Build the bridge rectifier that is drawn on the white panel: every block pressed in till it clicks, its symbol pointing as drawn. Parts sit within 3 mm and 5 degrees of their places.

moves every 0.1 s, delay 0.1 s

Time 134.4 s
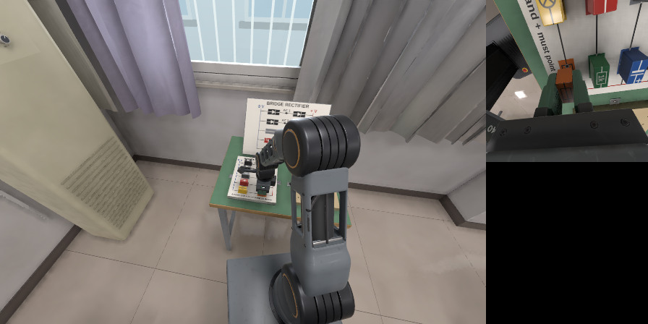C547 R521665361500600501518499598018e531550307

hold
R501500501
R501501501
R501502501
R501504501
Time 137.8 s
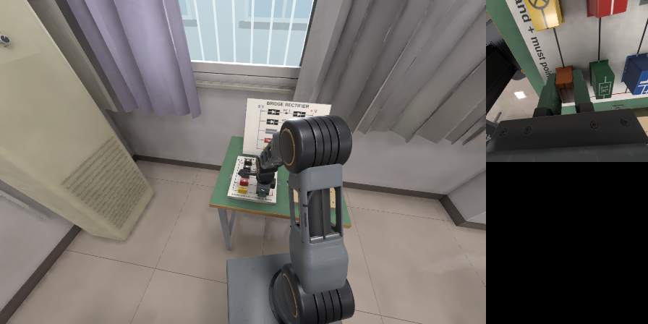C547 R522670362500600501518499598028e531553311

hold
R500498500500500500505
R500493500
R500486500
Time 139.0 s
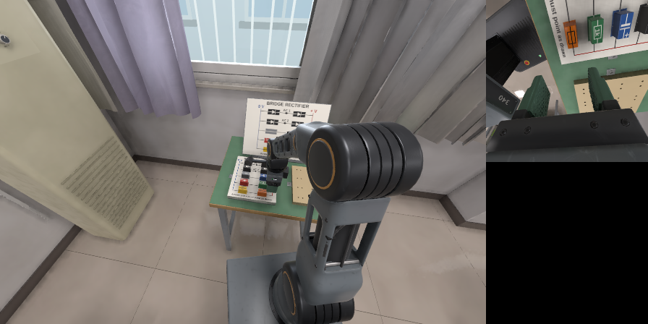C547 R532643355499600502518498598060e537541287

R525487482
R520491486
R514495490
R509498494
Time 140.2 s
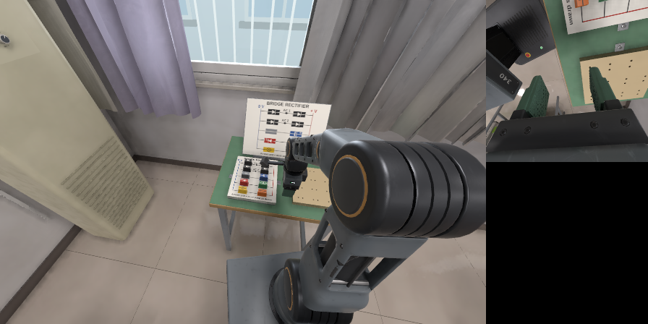C547 R542638348500600501518499598060e539539278

hold
hold
hold
hold
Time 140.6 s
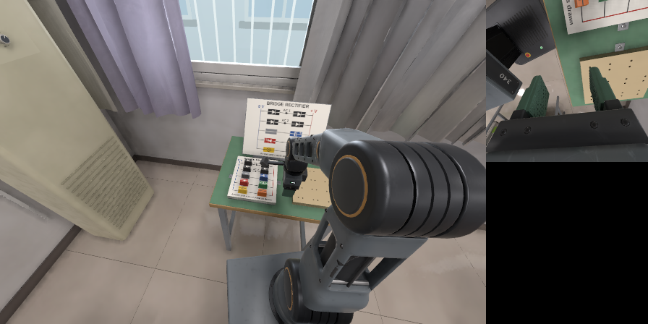C547 R542638348500600501518499598060e539539278

done
